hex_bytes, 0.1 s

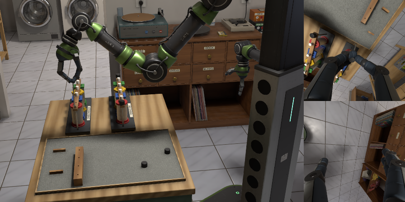R 463 897 2071, -20 86 47, -34 -51 79, 126, tips 0 -75 146, 12 74 147, -12 74 147. L -332 608 1460, 3 100 0, -86 3 -51, 0, tips 0 9 144, 12 -2 145, -12 -14 146. Base. Camera 1717, -1 44 90, 100 1 0

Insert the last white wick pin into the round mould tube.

8008008008008008000008008008008008008008008008007427C67ED8027F6863FFF800800800800800800800800800800800800
